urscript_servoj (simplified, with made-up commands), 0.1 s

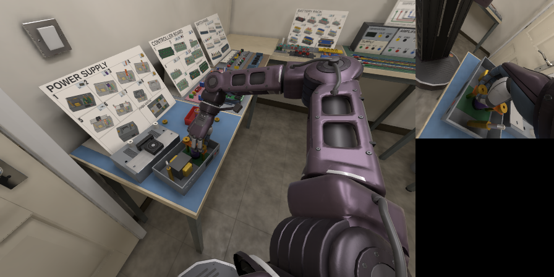R joints 113 56 -126 95 141 -71 -93, 430 -209 84, 0 0 -100, -41 91 0, 16, tips 12 25 104, 20 54 105, 5 54 105, -9 36 47, -18 35 43. Torso joints 601. Base. Head -31 46. Camera 120 -44 483, 60 -36 -72, -51 -86 0
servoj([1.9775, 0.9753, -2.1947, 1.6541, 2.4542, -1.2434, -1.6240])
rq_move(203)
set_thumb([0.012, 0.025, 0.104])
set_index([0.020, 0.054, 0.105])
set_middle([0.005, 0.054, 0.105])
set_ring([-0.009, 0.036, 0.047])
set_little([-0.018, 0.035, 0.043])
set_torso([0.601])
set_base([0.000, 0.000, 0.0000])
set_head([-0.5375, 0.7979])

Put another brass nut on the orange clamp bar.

servoj([1.9856, 1.1427, -2.1418, 1.8327, 2.2800, -0.9974, -1.1372])
rq_move(249)
set_thumb([0.014, 0.041, 0.098])
set_index([0.019, 0.046, 0.103])
set_middle([0.005, 0.047, 0.102])
set_ring([-0.008, 0.035, 0.047])
set_base([0.000, 0.000, -0.0003])
